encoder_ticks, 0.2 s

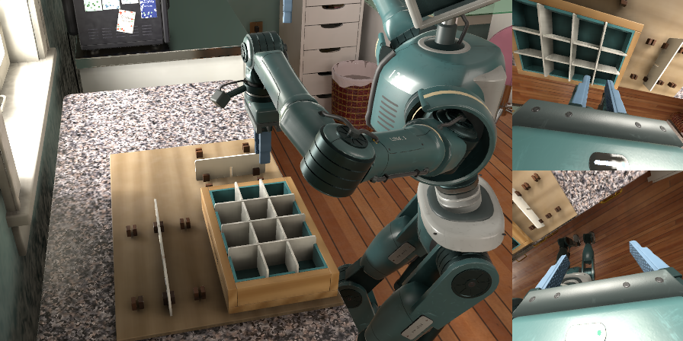R joints 144 55 -106 101 -54 113 -135, 360 -280 325, 0 0 -100, 6 -100 0, 110. L joints 114 50 -90 115 -68 99 -94, 377 189 189, 0 0 -100, 32 -95 0, 28. Torso joints 390. Base. Camera 286 1167 773, 9 -84 -54, -99 -11 0
3685,2678,846,3196,1430,3329,514,110,3342,2618,1021,3362,1273,3178,977,28,390,0,0,2048

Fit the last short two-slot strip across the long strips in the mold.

3685,2678,846,3196,1430,3329,514,110,3349,2613,1028,3357,1285,3188,981,28,390,0,0,2048
